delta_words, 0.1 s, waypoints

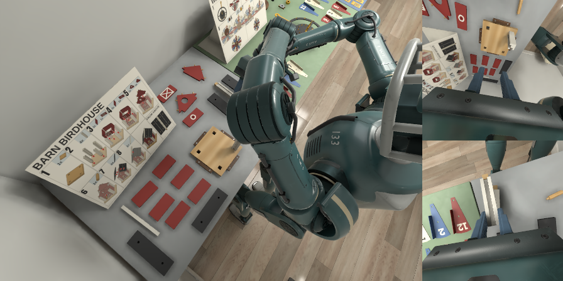R 352 719 526, 27 94 -22, -64 0 -77, 23. L 148 531 356, -26 90 -35, 80 0 -60, 36. Base. Camera 819, 9 92 37, 99 -10 0

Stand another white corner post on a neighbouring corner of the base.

R left 23 up 13 near 29 tipaway 7 tipleft 11 close 23 L left 11 up 17 away 13 tipaway 1 tipright 1 B501500500
